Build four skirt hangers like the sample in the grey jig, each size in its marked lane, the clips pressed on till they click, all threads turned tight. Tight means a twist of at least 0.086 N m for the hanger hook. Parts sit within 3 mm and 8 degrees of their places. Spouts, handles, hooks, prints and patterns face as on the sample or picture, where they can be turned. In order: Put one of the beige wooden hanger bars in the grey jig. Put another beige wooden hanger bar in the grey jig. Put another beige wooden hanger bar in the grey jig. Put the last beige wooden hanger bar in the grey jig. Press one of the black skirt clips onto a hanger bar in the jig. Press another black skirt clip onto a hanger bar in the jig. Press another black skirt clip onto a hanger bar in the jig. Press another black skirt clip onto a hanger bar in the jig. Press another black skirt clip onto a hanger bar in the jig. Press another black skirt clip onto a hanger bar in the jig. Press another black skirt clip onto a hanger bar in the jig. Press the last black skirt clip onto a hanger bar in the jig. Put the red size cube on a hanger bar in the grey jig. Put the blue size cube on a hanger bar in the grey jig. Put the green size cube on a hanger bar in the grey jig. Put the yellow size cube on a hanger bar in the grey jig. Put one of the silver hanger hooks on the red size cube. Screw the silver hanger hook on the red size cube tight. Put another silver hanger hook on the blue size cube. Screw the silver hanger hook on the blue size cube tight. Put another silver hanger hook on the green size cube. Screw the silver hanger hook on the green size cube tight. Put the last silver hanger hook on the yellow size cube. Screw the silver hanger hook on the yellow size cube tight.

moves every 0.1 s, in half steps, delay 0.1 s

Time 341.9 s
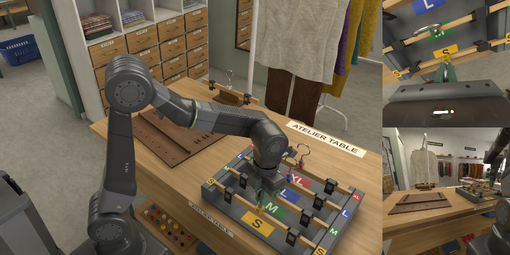C537 R543678394500600500549500413018e462575392

R498500500500504500535
hold
hold
hold
hold
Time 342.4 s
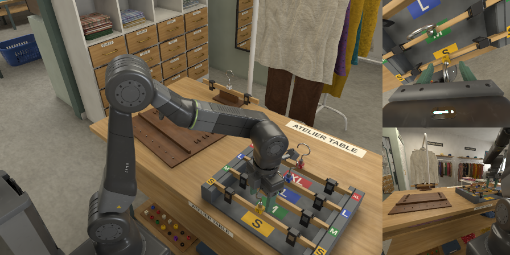C537 R543679394500600500546500411064e462575392

hold
hold
hold
R496500504
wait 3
R498498500500454500500
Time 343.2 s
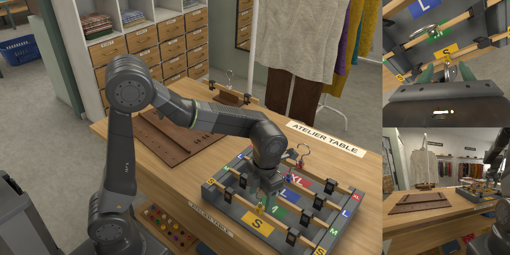C537 R543679395500600500546500411064e462575392

R498498500500408500500
R498500500500394500500
R498500500500392500500
R498498500500392500500
R498498500500392500500
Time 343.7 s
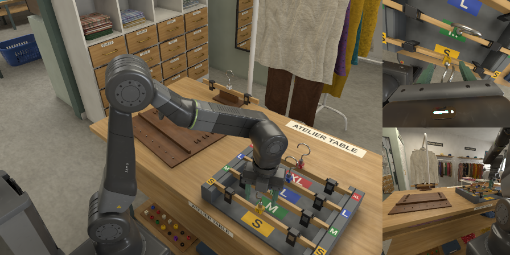C537 R542679395500600500597500477064e462575392

R498500500500392500500
R498500500500392500500
R498498500500392500500
R498498500500392500500
R498498502502392500500
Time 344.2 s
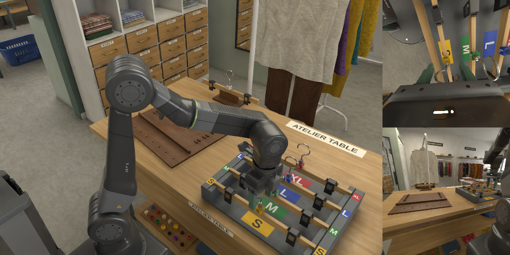C537 R542679395500600500569500572064e462575392

R498500502502392500500
R498500500500392500500
R498498500500392498500
R498498500500392498500
R498498500500392500500
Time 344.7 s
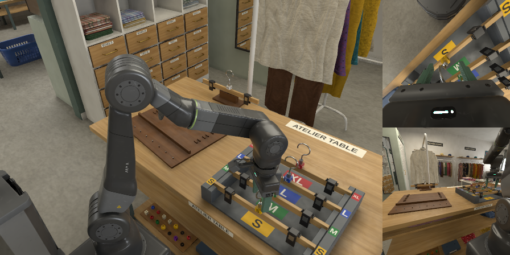C537 R542679395500600501472499596064e462575392

R498500500500392500500
R498500500500392498500
R498498500500392498500
R498498500498392500500
R498500500498392500500
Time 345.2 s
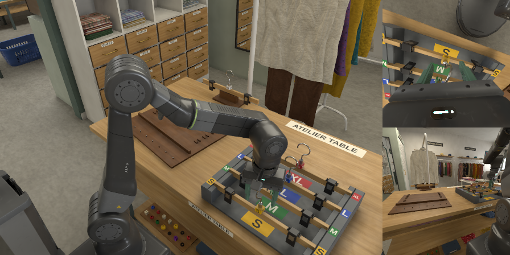C537 R542679395500600501403500525064e462575392

R498500500500392500500
R498498500500392500500
R498498500500392500500
R498498502502392500500
R498498500502392500460
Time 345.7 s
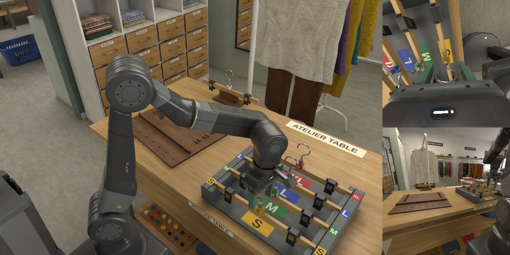C537 R542679395500600500437500422064e462575392

R498500500500392498460
R498500500500398498460
R498498500500438500500
R498498500500488500460
R498500500500544500472
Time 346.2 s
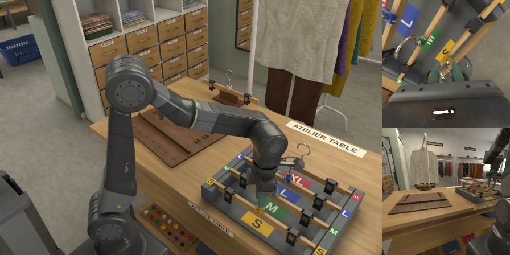C537 R542679395500600500501500400024e462575392

R498498500500586500500
R498498500500604500500
R498498502500608500500
R498500502500608500500
R498500502500608500500
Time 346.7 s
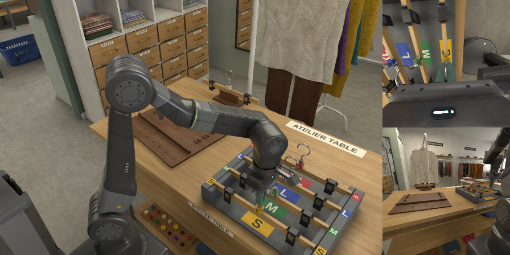C537 R542679395500600500425500434004e462575392

R498500500500610500500
R498500500500610500500
R498500500500608500500
R498498502500608500500
R498498502500608500500
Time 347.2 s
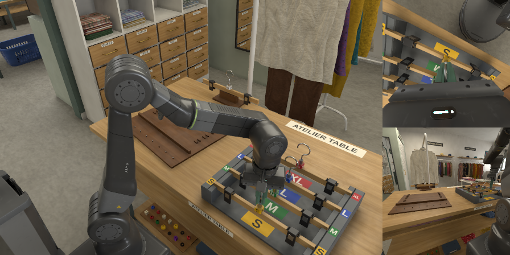C537 R542679395500600500405500531004e462575392

R498500500500608500500
R498500500500608500500
R498498502500608500500
R496498502500608500500
R496498502502608500500
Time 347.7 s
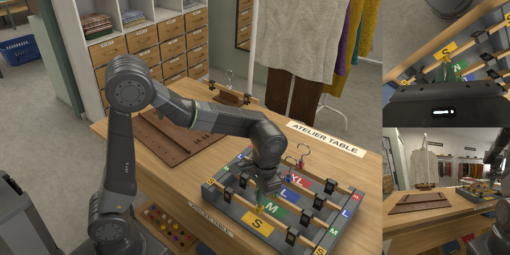C537 R543679395500600500479500598004e462575392

R496500502502608500500
R496500502502608502500
R498498502502608502500
R496498502502608500500
R496498502502608500500
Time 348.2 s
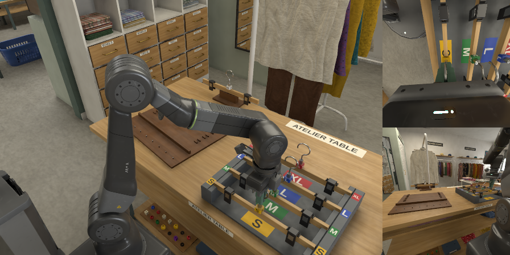C537 R543679395500600500574500568004e462575392

R496498502502608502500
R498498502502608502500
R498498502502610500500
R498498502502610500500
R498498502500608500540
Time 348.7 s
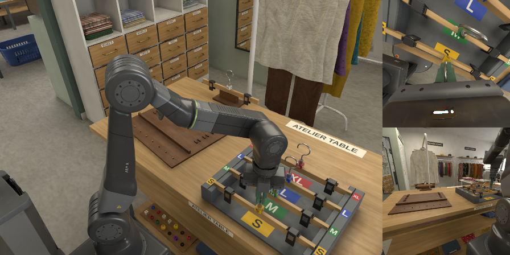C537 R542679395500600500595500470004e462575392

R498498502500608500540
R498498502502600500540
R498498502502562500540
R498498500500522500540
R498500500500502500526
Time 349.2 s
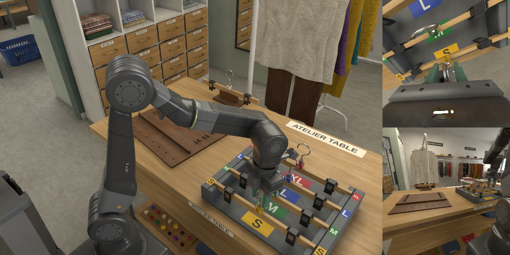C537 R542679395500600500545500411044e462575392

hold
hold
R498498500
hold
hold
R498498500500454498500
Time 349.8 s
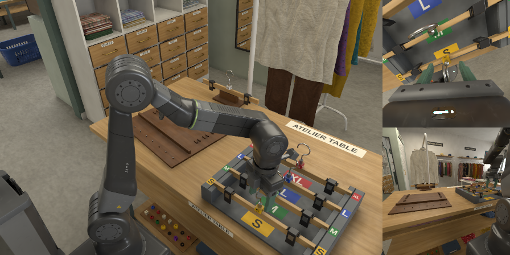C537 R542679395500600500546500411064e462575392

R498498500500408498500
R498500500500394500500
R498500500500392500500
R498498500500392500500
R498498500500392500500
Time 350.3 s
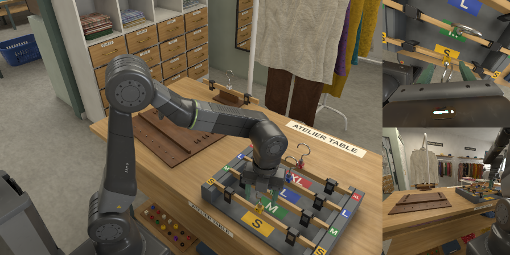C537 R542679395500600500597500477064e462575392

R498500500500392500500
R498500500500392500500
R498498500500392500500
R498498502500392500500
R498498502500392500500
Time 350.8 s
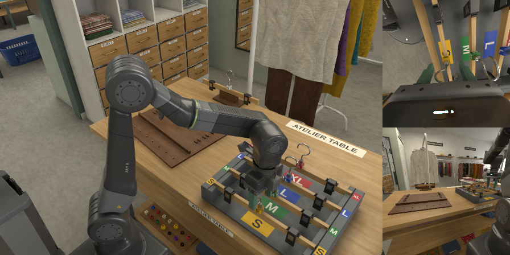C537 R542679395500600500569500572064e462575392

R498498500500392500500
R498500500500392500500
R498500500500392500500
R498498500500392500500
R498498500502392500500
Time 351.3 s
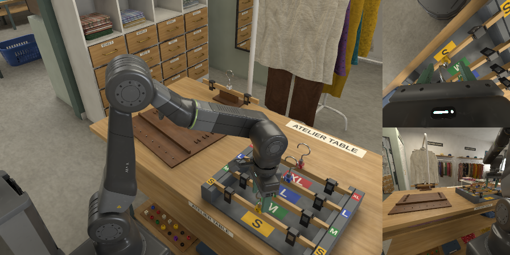C537 R542679395500600500472500596064e462575392

R498498500502392500500
R498500500500392498500
R498500500500392498500
R498498500500392500500
R498498500500392500500
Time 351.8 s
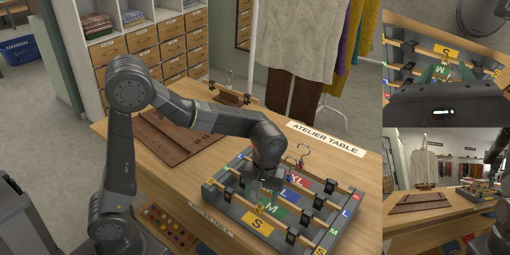C537 R542679395500600501403500525064e462575392

R498500500500392498500
R498500500500392498500
R498498500500392500500
R498498500500392500500
R498498500500392498460
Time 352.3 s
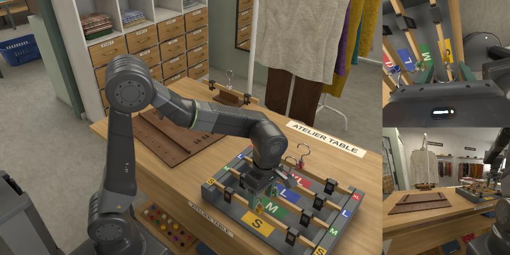C537 R542679395500600500430500429064e462575392

R498498502500392498460
R498498502500400500460
R498500500500438500500
R498500500500486500500
R498498500500542500460
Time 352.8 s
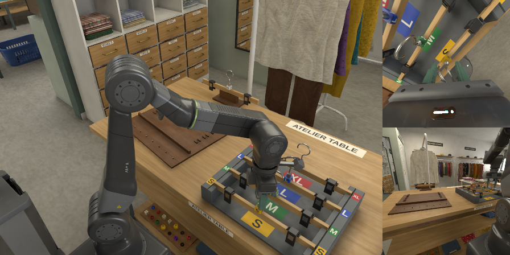C537 R542679395500600500501500400034e462575392

R498498500500588500476
R498498500500606500500
R498500500500608500500
R498500500500608500500
R498500500500608500500
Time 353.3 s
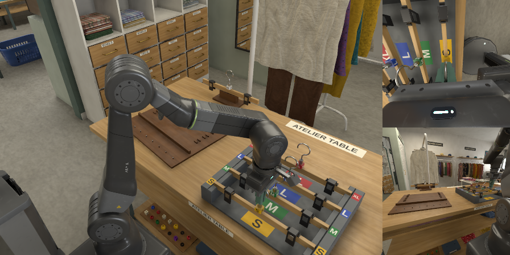C537 R542679395500600501425500434004e462575392

R498500500498608500500
R498500500498608500500
R498498500500608500500
R498498500500608500500
R498498500500608500500
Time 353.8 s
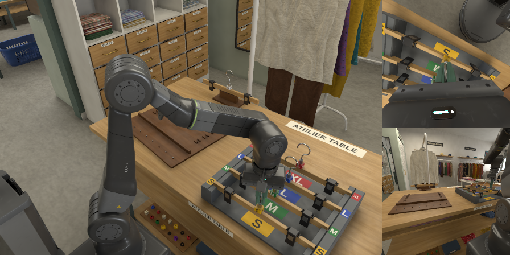C537 R542679395500600501405500531004e461575392

R498498502500608502500
R498498502500608502500
R498498502500608500500
R496498500500610500500
R496498500502610500500
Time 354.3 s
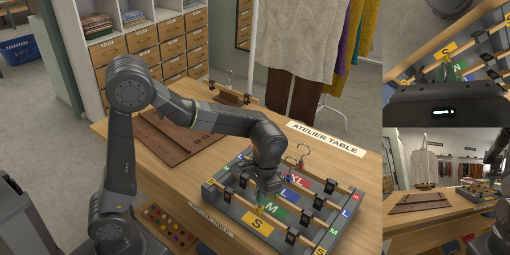C537 R543679395500600500479500598004e462575392

R496500502502608500500
R496498502502608502500
R496498502502608502500
R496498502502608502500
R496498502502608502500
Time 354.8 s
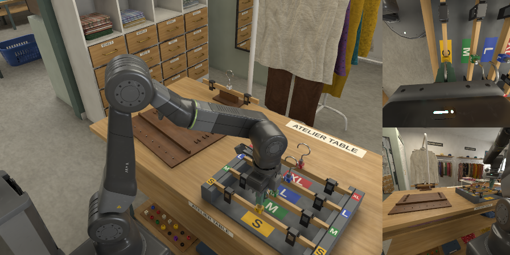C537 R543679394501600500574500568004e461575392

R496498502502608500500
R498498504502608500500
R498498504502608500500
R498498502502608500500
R498498502502608500540
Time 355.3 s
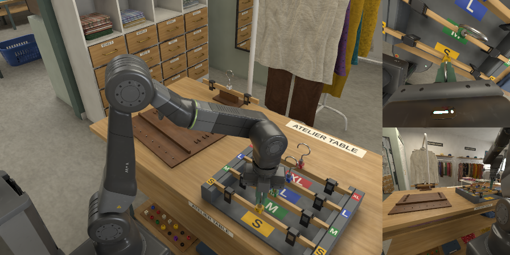C537 R542679395500600500596500471004e462575392

R498498502502608500540
R498498502502602500540
R498498502500562500540
R498498500500520500540
R498500500500504500521
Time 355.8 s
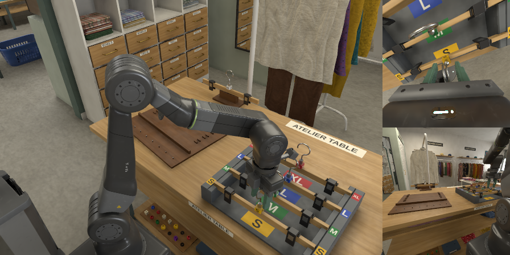C537 R542679395500600500546500411054e462575392

hold
hold
hold
R498498502500452500500
R498498502500406500500
R498498500500394500500
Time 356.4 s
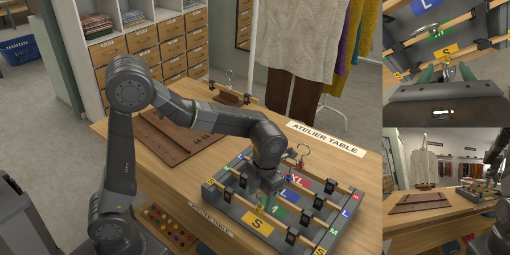C537 R542679395500600500558500419064e462575392

R498498500502392500500
R498500500502392500500
R498500500500392498500
R498498500500392498500
R498498500500392500500
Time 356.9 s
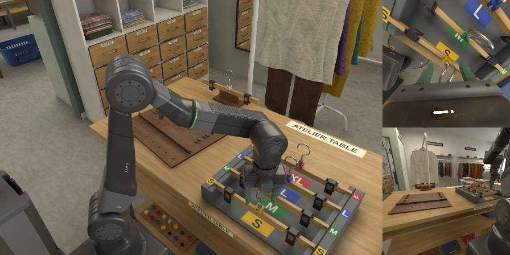C537 R542679395500600500600500508064e462575392

R498500500500392500500
R498500500500392500500
R498498500500392500500
R498498500500392500500
R498498500500392500500
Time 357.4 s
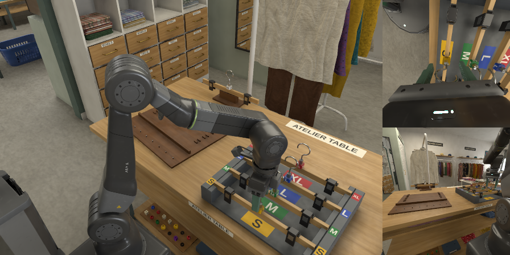C537 R542679395500600500543500590064e462575392

R498498500500392500500
R500500500500392498500
R500500500500392498500
R498498500500392500500
R498498502500392500500
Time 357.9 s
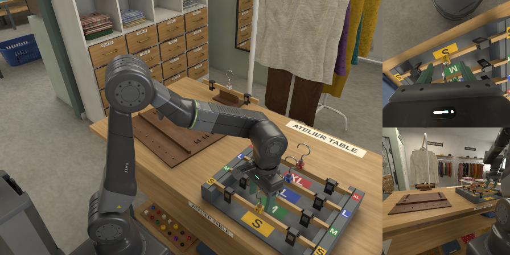C537 R543679395500600500444500583064e462575392

R498498500500392500500
R498498500500392500500
R498500500500392498500
R498500500500392498500
R498498500500392500500
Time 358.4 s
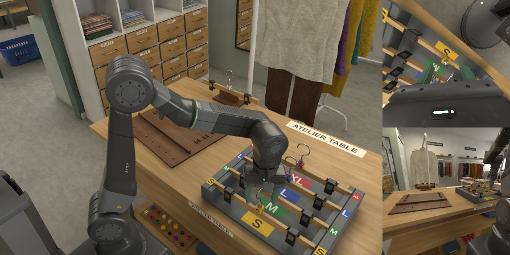C537 R542679395500600500400500494064e462575392

R498498502500392500500
R498500500500392498500
R498498500500392498460
R498498500500392500460
R498498500500400500460
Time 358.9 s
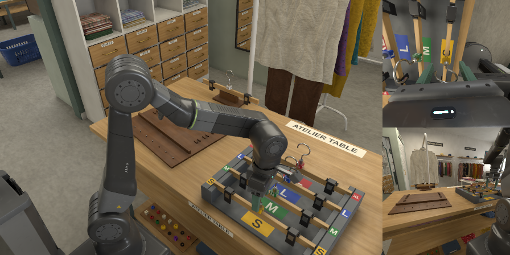C537 R542679395500600500455500411064e462575392

R498500500500438500500
R498500500500486500500
R498500500500542500460
R498498500500588500476
R498498502500606500500
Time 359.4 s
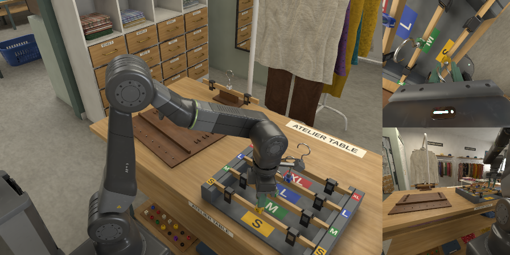C537 R542679395500600500487500401024e462575392

R498498502500608500500
R498498500500608500500
R498498500500608500500
R498498500500608500500
R498498500500608500500
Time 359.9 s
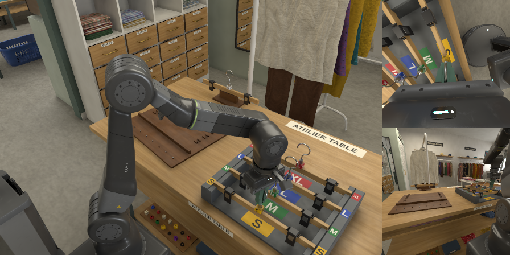C537 R542679395500600501408500460004e462575392

R498498500500608500500
R498498500500608500500
R498498500500608500500
R498498500500608502500
R498498500500608502500
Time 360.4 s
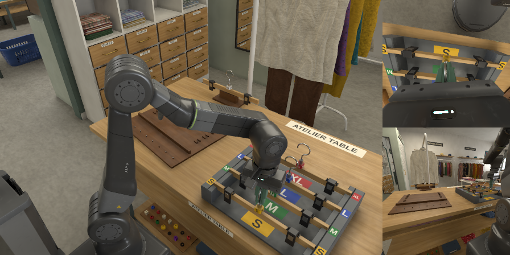C537 R542679395501600500419500559004e461575392

R496498502500608500500
R496498502500608500500
R496500502500610502500
R496500502502610502500
R496498502502608500500
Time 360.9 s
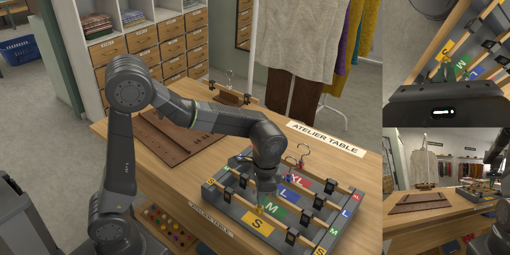C537 R543679395500600499510500599004e462575392

R496498502502608500500
R496498502502608502500
R496500502502608502500
R496498504502608500500
R496498504502608500500
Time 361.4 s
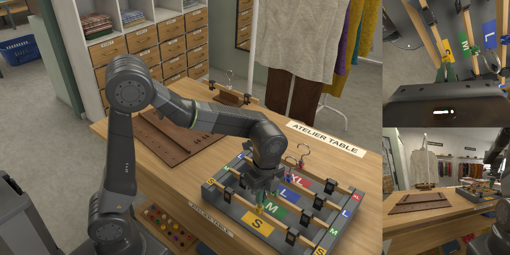C537 R543679394500600499591500542004e462575392

R498498504502608500500
R498498504502608500500
R498498502502608500540
R498498502502608500540
R498498502502600500540
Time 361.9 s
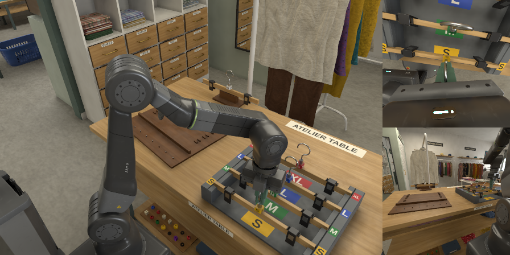C537 R542679395500600499582500443004e462575392

R498498502502562500540
R498498502502522500540
R498500500500504500537
hold
hold
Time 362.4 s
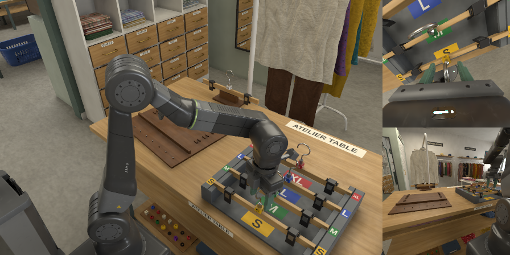C537 R542679395500600500545500411064e462575392

hold
R498498502500454498500
R498498502500406498500
R498498500500392500500
R498498500500392500500
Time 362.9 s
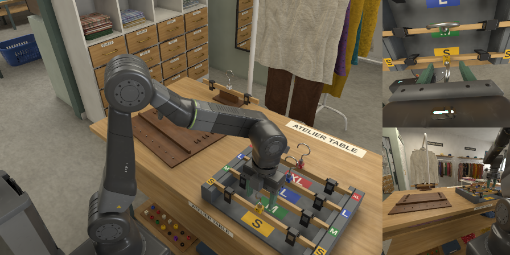C537 R542679395500600500580500440064e461575392

R498500500500392500500
R498500500500392500500
R498498500500392500500
R498498500500392500500
R498498500500392500500
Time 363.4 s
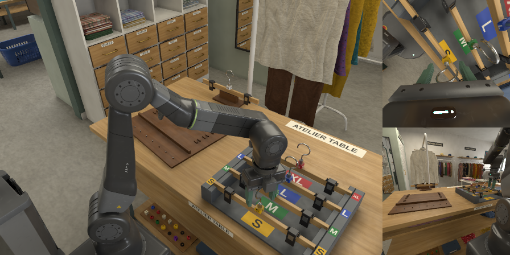C537 R542679395500600500592500539064e462575392

R498500500500392500500
R498500500500392500500
R498498500500392500500
R498498500500392500500
R498498500500392500500
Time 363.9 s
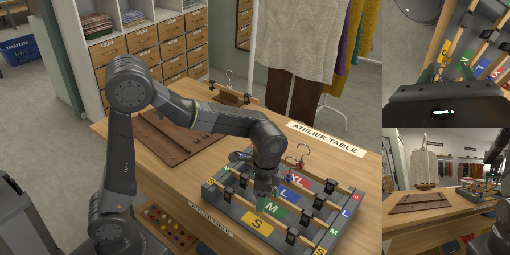C537 R542679395500600500513500599064e462575392

R498500500500392500500
R498500502500392498500
R498498502500392498500
R498498500500392500500
R500498500500392500500
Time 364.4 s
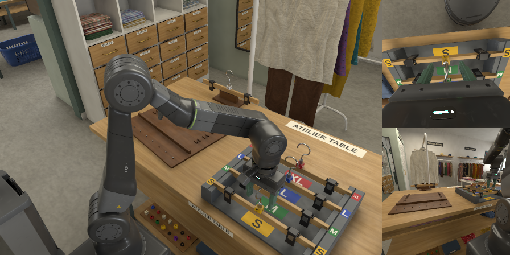C537 R542679395500600500421500562064e461575392

R500500500500392500500
R498500500500392500500
R498498500500392500500
R498498500500392498500
R498498500500392498500
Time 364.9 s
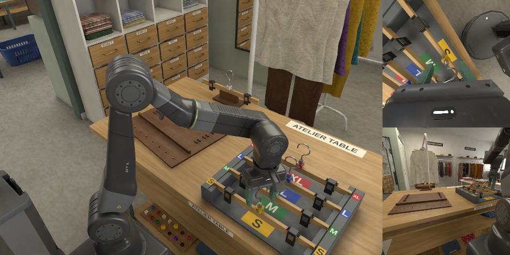C537 R542679395500600500407500463064e462575392

R498498500500392500500
R498500500500392500460
R498500500500392500460
R498498500500400500460
R498498502500438498460
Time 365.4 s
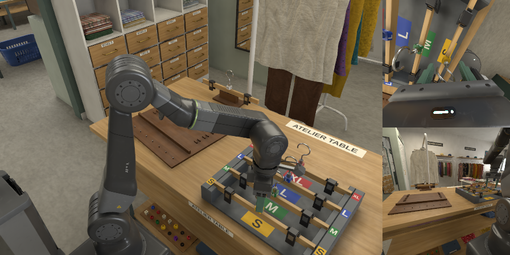C537 R542679395500600500484500401051e462575392

R498498502500478498460
hold
R498500500500508500500
R498500500500548500500
R498500500502588500500
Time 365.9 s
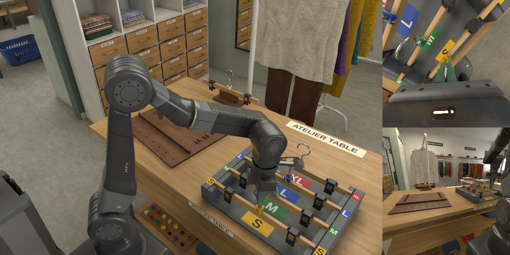C537 R542679395501600500495500400004e461575392

R498500500502606500500
R498500500502608502500
R498500502502608502500
R498500502502608502500
R498500500502608502500
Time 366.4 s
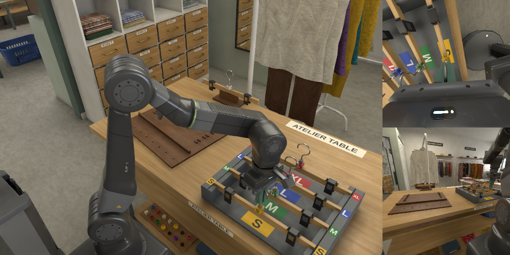C537 R542679395501600499413501451004e461575392

R498500500502608502500
R498500500502608502500
R498500500502608502500
R496500502502608502500
R496500502500608500500
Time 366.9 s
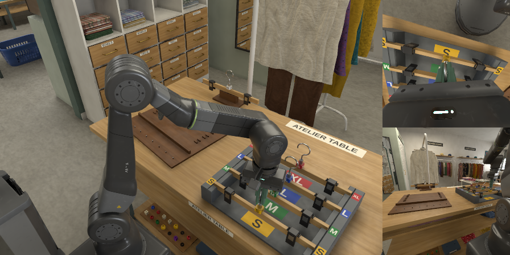C537 R543679395501600500413500550004e462575392

R498500500500608500500
R498500502500610500500
R496500502500610500500
R496500502500608500500
R496500502500608500500
